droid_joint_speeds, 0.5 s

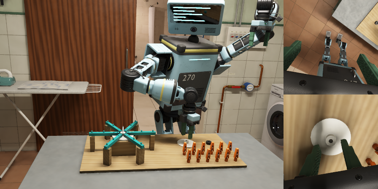R joints 85 59 -86 113 -103 82 -38, 412 -293 922, 1 0 -100, 100 5 1, 40. L joints 143 28 -86 82 124 -115 63, 404 154 1374, 0 0 -100, 0 -100 0, 110. Torso joints 494. Base. Camera 1293 -1052 1445, -84 47 -27, 47 88 4

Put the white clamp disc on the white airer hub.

[-0.08, -0.03, -0.03, -0.06, -0.08, -0.08, -0.01, 0.64, 0.00, 0.00, 0.00, 0.00, 0.00, 0.00, 0.00, 0.00, 0.000, 0.000, 0.000, 0.000]
